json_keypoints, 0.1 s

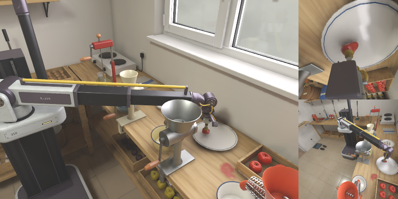R 591 846 906, 3 4 -100, 19 98 4, 0. Camera 1165 73 1669, -70 48 -53, 56 83 -1
{"arm": {"points": [587.3, 841.5, 1026.1, 588.7, 836.4, 905.8, 592.5, 856.0, 906.7]}}

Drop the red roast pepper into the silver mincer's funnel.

{"arm": {"points": [580.8, 832.1, 1062.9, 588.8, 836.6, 942.8, 592.4, 856.0, 945.4]}}
